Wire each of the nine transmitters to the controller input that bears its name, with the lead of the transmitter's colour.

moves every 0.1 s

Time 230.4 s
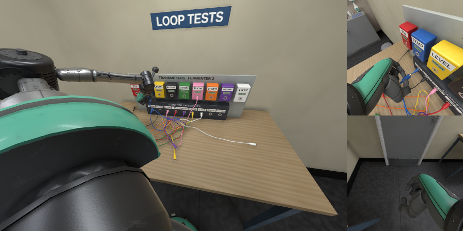C540 R642596206512589543580517442010t518529606i518565608m507543574r490540566l478539559e564592146 L458595400526592531591488460001t519466606i519444608m506455563r490457556l478458550e413520318 E551537

L477496526501486500500t500491495i502509494
L482500526501489499500t499489494i502511493
L487504523501491499500t500487493i503512492
L492508518501494499500t500485492i502513491
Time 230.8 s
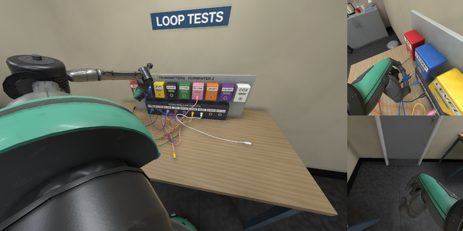C540 R642596206512589543580517442010t518529606i518565608m507543574r490540566l478539559e564592146 L450595411521591536596487476001t519466606i520444608m506455563r490457556l478458550e416524322 E551537

L495509514500496500500t501484491i502515490
L497505508t501483490i504515489
hold
hold
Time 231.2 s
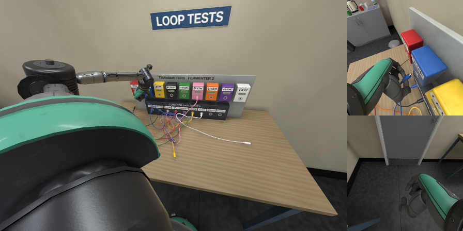C540 R642596206512589543579517442010t518529606i518565608m507543574r490540566l478539559e564592146 L449598415520591536597487480001t519466606i519444608m506455563r490457556l478458550e418527325 E551537

hold
hold
L501501502499502499500
L502502504499503499500
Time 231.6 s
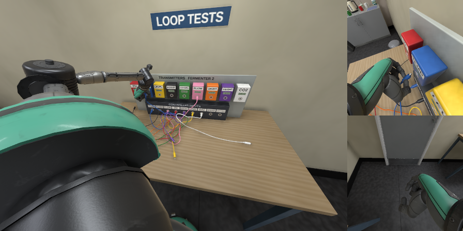C540 R642596206512589543579517442010t518529606i518565608m507543574r490540566l478539559e564592146 L449598415520591536597487479001t519466606i519444608m506455563r490457556l478458550e418527325 E551537

L502502505499503500500
L501501505
L501500505
L501499505
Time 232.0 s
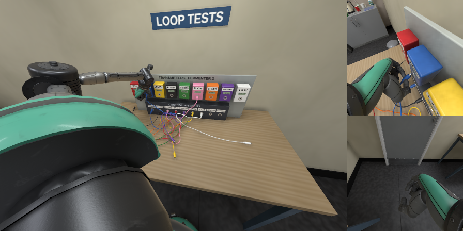C540 R642596206512589543579517442010t518529606i518565608m507543574r490540566l478539559e564592146 L450599417521591535596487477001t519466606i519444608m506455563r490457556l478458550e419529326 E551537

L501499506
L500499505
L501499504
hold
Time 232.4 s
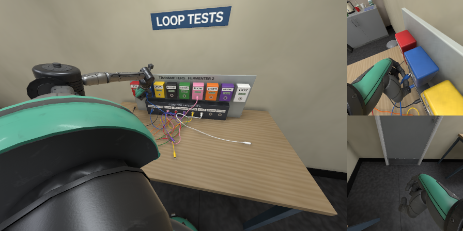C540 R642596206512589543579517442010t518529606i518565608m507543574r490540566l478539559e564592147 L450598419521591535596487477001t518466606i519444607m506455563r490457556l478458550e420530327 E551537

hold
hold
L500500501
hold
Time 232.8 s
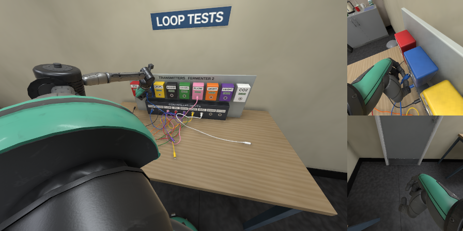C540 R642596206512589543579517442010t518529606i518565608m507543574r490540566l478539559e564592147 L450598419521591535596487477001t518465606i519444607m506455563r490457556l478458550e420530327 E551537

L499500499
L499500496
L498500493
L498500492
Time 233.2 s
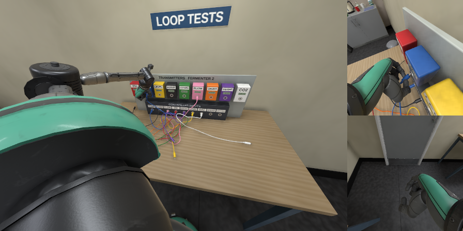C540 R642596206512589543579517442010t518529606i518565608m507543574r490540566l478539559e564592146 L450599417521591535596487477001t519465606i519444607m506455563r490457556l478458550e419529326 E551537

L498500493
hold
hold
hold
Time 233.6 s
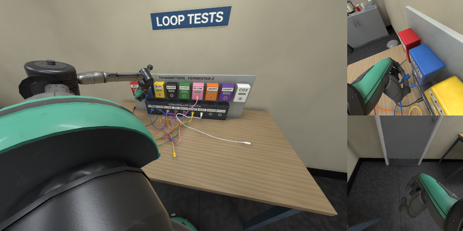C540 R642596206512589543579517442010t518529606i518565608m507543574r490540566l478539559e564592146 L450599416521591535596487477001t519465606i519444607m506455563r490457556l478458550e418528325 E551537

hold
hold
hold
L495499491
L489500481499500498500
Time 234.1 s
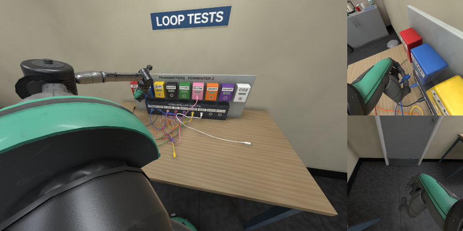C540 R642596206512589543579517442010t518529606i518565608m507543574r490540566l478539559e564592146 L449599414521591535596487477001t519465606i519444607m506455563r490457556l478458550e417527324 E551537

L479501473499500492500
L471502470498500486500
L467504471498500483500
L467506474497500482500e480484465
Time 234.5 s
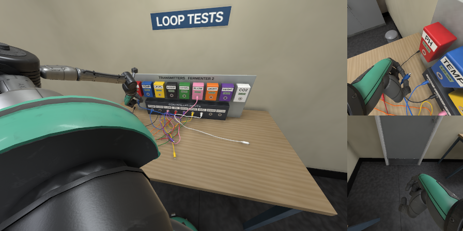C540 R642596206512589543580517442010t518529606i518565608m507543574r490540566l478539559e564592147 L438600401539586533592467478001t519465606i519444607m506455563r490457556l478458550e410516313 E551537

L465510476497500482500
L463513477498501483500
L460519479501501488500
L460525481503500495500t498483489
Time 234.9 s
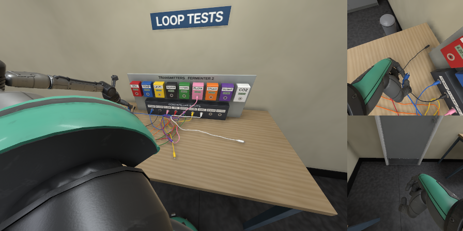C540 R642596206512589543579517442010t518529606i518565608m507543574r490540566l478539559e564592146 L424607392556577532583449477001t521466607i519445607m506455563r490457556l478458550e403514300 E551537

L469528487505499505500
L481526494506499513500
L492524499506500517500
L496522502506499518500
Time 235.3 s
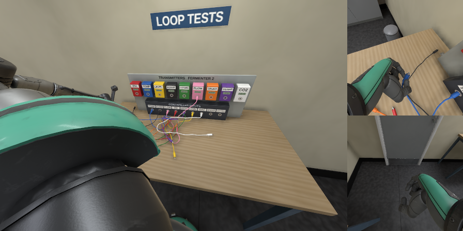C540 R642596206512589543579517442010t518529606i518565608m507543574r490540566l478539559e564592146 L417618390541582539591466475001t520466607i519445607m506455563r490457556l478458550e404513302 E551537

L499522504506498518500
L501521506507498517500
L504523507506499517500
L506526509506499516500e511530525
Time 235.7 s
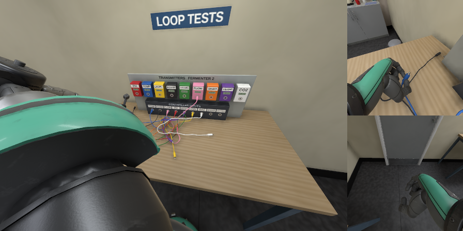C540 R642596206512589543580517442010t518529606i518565608m507543574r490540566l478539559e565592146 L417627393520586547596492474001t520466606i519444607m506455563r490457556l478458550e407522311 E551537

L508529510504499512500e509535520
L508530510502499506500e507535514
L505525507e505528509
L502519504t498487493i502512493e503520505
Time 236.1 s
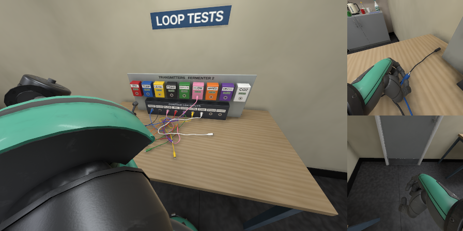C540 R642596206512589543580517442010t518529606i518565608m507543574r490540566l478539559e565592146 L420638396512586550597500476001t519465606i519444607m506455563r490457556l478458550e410535317 E551537

L501510501t499495498i501504498e502509502
L500505499500500500500t500501500i499500500e501505502
Lt501502501i499499499
Lt500502500i499499499
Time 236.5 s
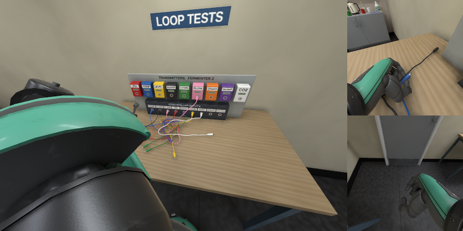C540 R642596206512589543580517442010t518529606i518565608m507543574r490540566l478539559e564592146 L420640397512586550597500476003t520467606i519443608m506455563r490457556l478458550e410538318 E551537

Lt500503500i500498499
Lt499505500i499493500m500500502r500501501l500501501
L500500500t498505501i499492501m500501506r500501502l501503503
L500500500t496504500i498492501m500502507r500502506l500501504
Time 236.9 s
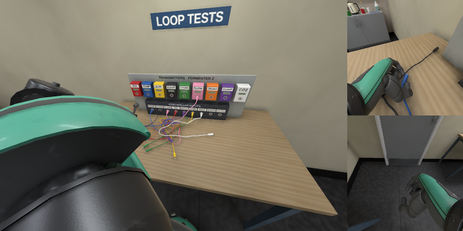C540 R642596206512589543579517442010t518529606i518565608m507543574r490540566l478539559e564592146 L420640397512586550597500476012t520473607i518437607m506456567r490458558l478460552e410538318 E551537

Li499494502m500501507r500501504l500501503
L500500500t497499499i499497501m500500506r500501507l501500506
L500495500t500495499i500503500m500500503r500501504
L500489500t501490497i501508498m500500499r500500501l501500501
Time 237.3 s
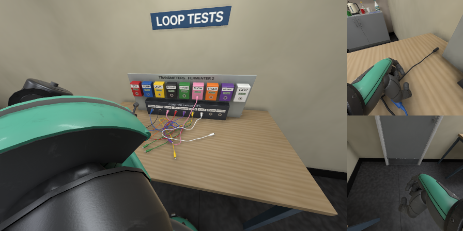C540 R642596206512589543579517442010t518529606i518565608m507543574r490540566l478539559e564592146 L420639396512586549597500476010t517471606i518436607m506457573r490460565l479461558e410538317 E551537

L501485500t501500500i500501500m500500501r500500502l500500501
L503484499t501497499i501503499m500499500r500500501l500501500
L505486498t500503502i499496502m500500502r500500502l500500502
L506490498
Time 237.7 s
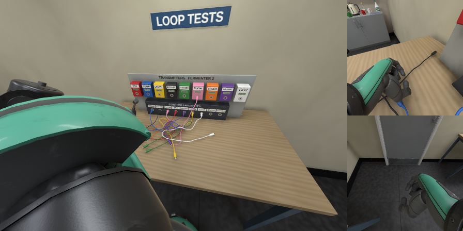C540 R642596206512589543579517442010t518529606i518565608m507543574r490540566l478539559e565592146 L422633396512586550597500476007t518469606i518437607m506457573r490460566l479461559e407536314 E551537

hold
Lt500501500
hold
hold
L496500512497500501500
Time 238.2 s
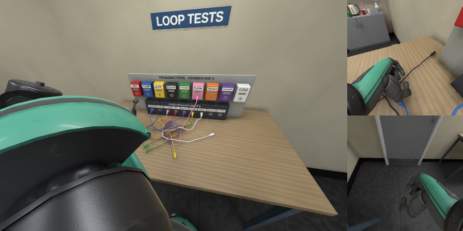C540 R642596206512589543580517442010t518529606i518565608m507543574r490540566l478539559e565592146 L422633396512586550597500476009t517470606i517435608m506457574r490460566l479461560e407536313 E551537

L492501523493500502500
L491502529490500502500
L490502529490499502500
L490502528491499502500
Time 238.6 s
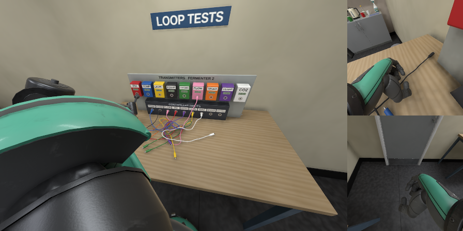C540 R642596206512589543580517442010t518529606i518565608m507543574r490540566l478539559e564592146 L418634406510592539597500476009t517470606i517435608m506457574r490460566l479461560e413537320 E551537

L490502527491499503500
L490501528490500503500
L491502526491500502500
L495507517495500501500
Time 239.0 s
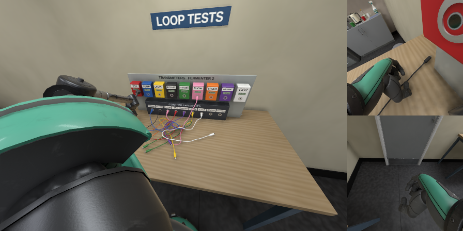C540 R642596206512589543580517442010t518529606i518565608m507543574r490540566l478539559e564592146 L414635417507596526597500476009t517470606i517435608m506457574r490460566l479461560e423541329 E551537

L498512506
L499513500
L499512499
L500509500
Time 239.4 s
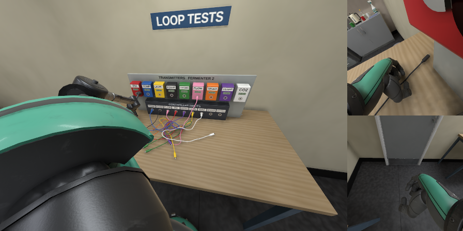C540 R642596206512589543579517442010t518529606i518565608m507543574r490540566l478539559e565592146 L413639419506597525597500476009t517470606i517435608m506457574r490460566l479461560e428543333 E551537

L501506500
L500503500
hold
hold
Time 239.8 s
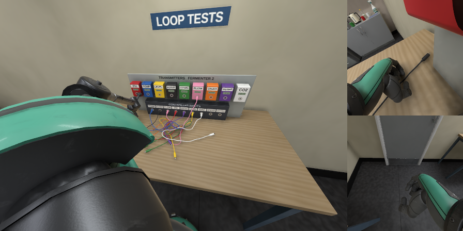C540 R642596206512589543579517442010t518529606i518565608m507543574r490540566l478539559e564592147 L413641419506597525597500477009t518470606i518436608m506457574r490460566l479461560e429544333 E551537

Lt500498500i500502500
Lt500495500i501505500
hold
Li501504501
Li500504501
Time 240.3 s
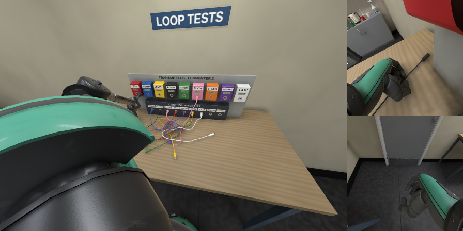C540 R642596206512589543579517442010t518529606i518565608m507543574r490540566l478539559e564592147 L413641419506597525597500477003t518466606i519440607m506457574r490460566l479461560e429544333 E551537

Li500504501
Lt500498500i500505500
Lt500497500i500505500
Li501505500
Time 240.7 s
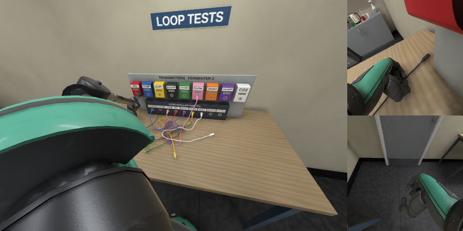C540 R642596206512589543579517442010t518529606i518565608m507543574r490540566l478539559e564592147 L413641419506597525597500477000t518464606i519445607m506457574r490460566l479461560e429544333 E551537

Lt500497500i501504500
Li501504500
Lt500497500i500504499
Lt500496501i500504499
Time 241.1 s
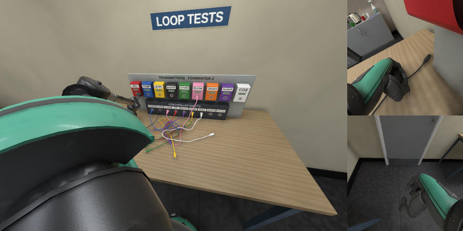C540 R642596206512589543579517442010t518529606i518565608m507543574r490540566l478539559e564592147 L413641419506597525597500477000t518463606i520449608m506457574r490460566l479461560e429544333 E551537

Lt500501500i500501500
Lt501494497i502507496m500500499r500500499l500500499
Lt502487492i503513491m500500497r500500497l500500497
Lt502482489i502516487l501500497
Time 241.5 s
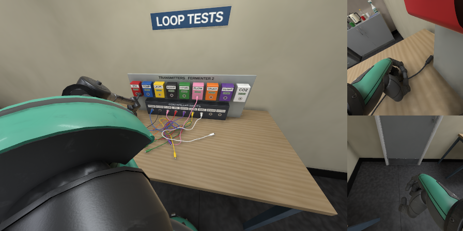C540 R642596206512589543579517442010t518529606i518565608m507543574r490540566l478539559e564592147 L413641419506597525597500477000t519462606i522449608m506457573r490460565l478461559e429544333 E551537

Li501516488m500500497r500500497
Lm500500497r500500497l501499498
Lm500500497l501500498
Lm500500497r500500497l500500498
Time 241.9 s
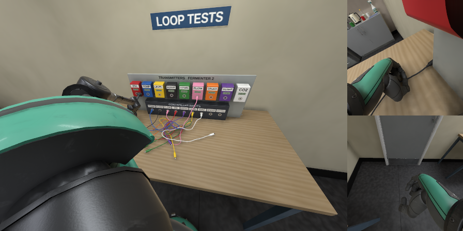C540 R642596206512589543579517442010t518529606i518565608m507543574r490540566l478539559e564592146 L413641419506597525597500477000t518462606i519449608m506457569r490460562l479460556e429544333 E551537

L500501498t502484491i503515489m500500497l500500498
L498497494t502487493i503512492m500500497r500499497l500500498
L494492489t501489494i502510493m500500497l500499498
L487487482t501492496i502508495r500499497l500499498
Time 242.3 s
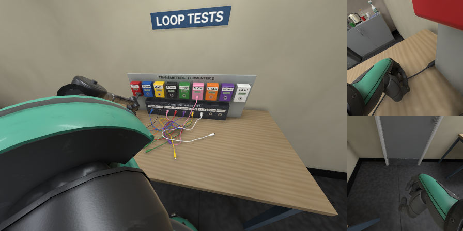C540 R642596206512589543579517442010t518529606i518565608m507543574r490540566l478539559e564592146 L412640417506597525597500477000t517462606i519449608m507457566r490459559l479460553e426542331 E551537

L482485475t500495498i501505497m500499498
L479488471t500496498r499499499l500499499
L478491470m500499500l500499500
L478494470t501497498i501504497r500499501
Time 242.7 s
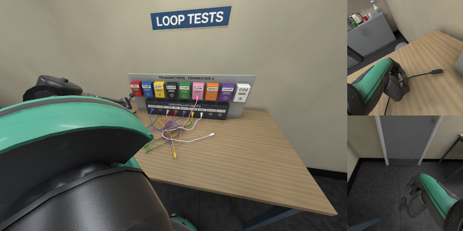C540 R642596206512589543580517442010t518529606i518565608m507543574r490540566l478539559e565592146 L404635406506597525597500477000t517462607i519449609m507456563r490458557l478459551e413537321 E551537

L478496470m500500502r500500502l501501502
L478498470m500500503r500500502
L477499470t500497499r500500502l501501502
L477500469m500500502
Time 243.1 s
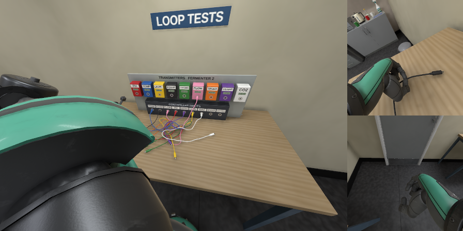C540 R642596206512589543579517442010t518529606i518565608m507543574r490540566l478539559e565592146 L395634393506597525597500477000t518462606i519449608m507456566r490458559l479460553e406532311 E551537

L478502469r500500501l500500501e486493476
L478504470m500500501
L479507471
L482509475
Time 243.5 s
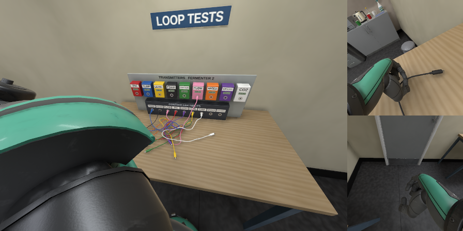C540 R642596206512589543580517442010t518529606i518565608m507543574r490540566l478539559e565592146 L386635380506597525597500477000t517462606i519449608m507456567r490458560l478460554e401529302 E551537

L486511481
L491512488
L495511494500500501500i500503498m500500501
L498507498t500501500i500498499m500500502r500501502l500500501
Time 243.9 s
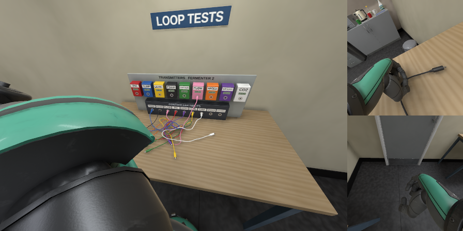C540 R642596206512589543580517442010t518529606i518565608m507543574r490540566l478539559e565592146 L382640374506597525597500477000t517462606i519449608m507456567r490458560l478460554e400530301 E551537

Lt500508500i499489499m500501504r500500502l500500502
Lt500512501i498484500m499501505r500500502
Li498485500r500500502l500500502
Lt500507501m500500502r500500502
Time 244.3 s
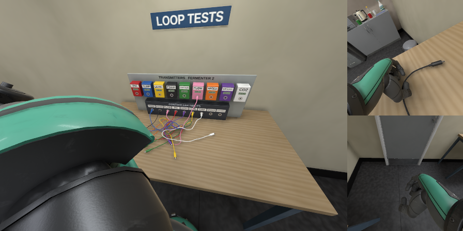C540 R642596206512589543580517442010t518529606i518565608m507543574r490540566l478539559e565592146 L381640374506597525597500477012t517473607i517434608m506457573r490459562l478460556e400530301 E551537

Lt500503500m500500502r500500502l500500502
Lt500502499r500500502
L500498500
L500490500r500501501l501501501
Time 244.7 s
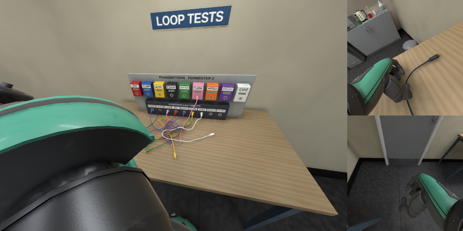C540 R642596206512589543579517442010t518529606i518565608m507543574r490540566l478539559e565592146 L381640374506597525597500477017t517476607i517431607m506457574r490459565l478460558e400530301 E551537

L500480500t500497500i500503500r500501501
L500472499t499498500i500502500m500499499
L500469499t500496499i501504499m500500497r500500498l500500498
L500479500t500499500i500501500m500499500r500500501l500500501
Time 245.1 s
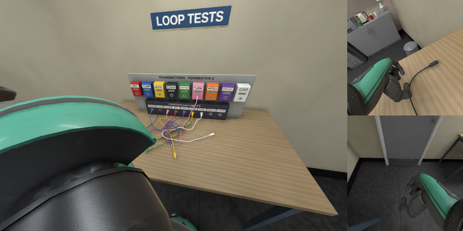C540 R642596206512589543579517442010t518529606i518565608m507543574r490540566l478539559e565592146 L381630374506597525597500477014t517473606i517433607m506456573r490460565l479461559e399524296 E551537

L500492500t500499500i500502500r499500500l501500500
Li500500501m500500502r500500501l500500501
Li500502500
R500500501500499500500 L501499501t500498500
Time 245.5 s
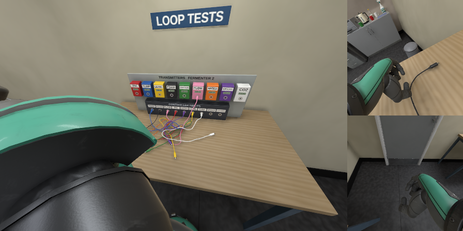C540 R642596206512589543580517442010t518529606i518565608m507543574r490540566l478539559e565592146 L381628374506597525597500477012t517472606i518434608m506457574r490460566l478461559e398523295 E551537

R502500509500495500500 L505492502500501499500i500502499m500500499
R504501519501491501500 L512485505499503498500i500501500m500499500
R506505530502486501500 L527484510498506496500i500502500m500500499
R506510537502482500500t500499500i500501500 L541488516498509495500i500500501m500500501
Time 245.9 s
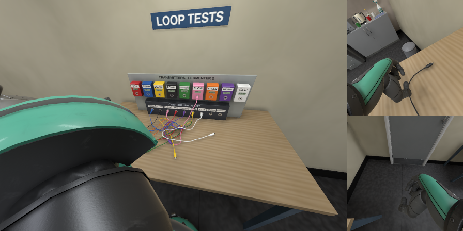C540 R644597213506589546586519452010t518529606i518565608m507543574r490540566l478539559e568591149 L387623376510597523596497472009t517470606i518436608m506456574r490460566l478461559e399521294 E551537

R505512541502481500500 L548493517497511495500
R503512542503481500500 L550496516497512495500i500499500
R502512542503480499500 L550498515498513495500
R501513541503480498500 L550498513498513495500e503507510
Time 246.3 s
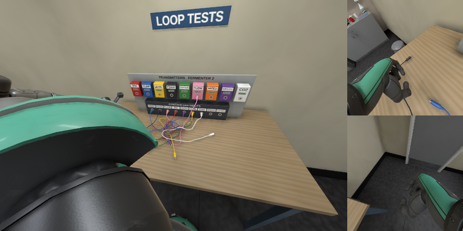C540 R644602230493587548596520479011t518528606i518566608m507543574r490540566l478539559e573591154 L408621383520597517590489457009t517470606i518435608m506457574r490460566l478461559e400521299 E551537

R500514541504481497500 L550497512498513495500
R499514541504481497500 L551496511499513495500
R498514542504481496500 L552496509499514495500
R498515542504481496500 L552495508499514495500
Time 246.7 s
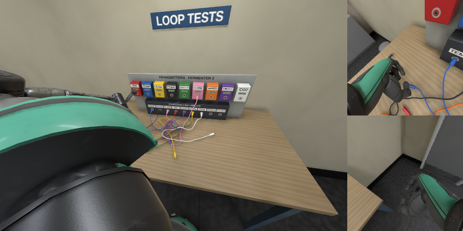C540 R644607245484586548599517503011t518528606i518566608m507543574r490540566l478539559e576592160 L427620387528595511581483443009t517470606i518435608m506457574r490460566l478461559e402523304 E551537

R497516541504482495500 L551494507500514496500
R497516540504482494500 L551493506500514496500
R497516536504484493500 L551491505500514496500
R498514530503486493500 L552490503500514496500
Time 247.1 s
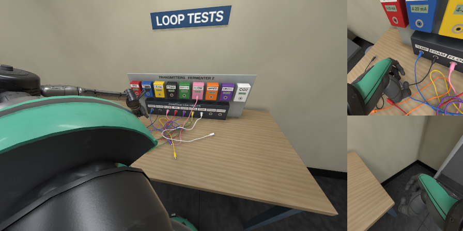C540 R643615264477585548594508532011t518528606i518566608m507543574r490540566l478539559e579593168 L451617390536593503564478427009t517470606i518435608m506457574r490460566l478461559e405525310 E551537

R498512524503489494500 L551489501501514496500
R499509518502492495500 L551487500501514496500e507510512
R499506510501495497500 L550485499502514496500
R500501503501498499500 L550484498502515496500
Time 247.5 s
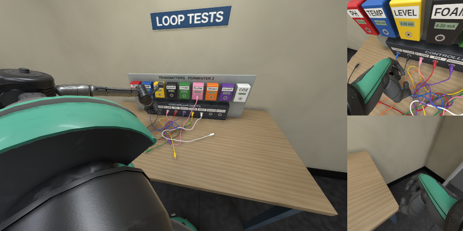C540 R642619272477585546590500544011t518528606i518566608m507543574r490540566l478539559e579594172 L473612390540591497547476415009t517470606i518435608m506457574r490460566l478461559e409529315 E551537

L549484496502515497500
L549481495503515497500
R500500500 L549480493503515497500
L547480492503515497500
